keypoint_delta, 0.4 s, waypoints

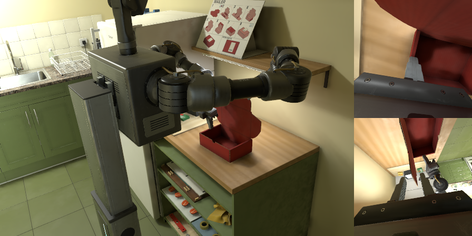R 307 539 1298, -38 74 55, -82 0 -57, 35. L 119 756 1436, 17 98 12, 56 0 -83, 0. Base. Camera 843, -4 43 90, 100 8 0

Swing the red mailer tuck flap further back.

R488526521500500499500500499 L500503501501501496496501503 B500500500
